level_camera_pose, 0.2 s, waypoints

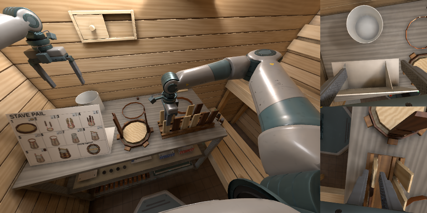R 43 500 379, 0 100 0, -24 0 97, 26. L -484 310 485, 0 100 0, 97 0 24, 128. Base. Camera 1508, 0 71 71, 100 0 0
R511625345500600500476500597026 L379577371500600500597500524128 B500500500

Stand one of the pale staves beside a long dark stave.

R511627345500600500476500597026
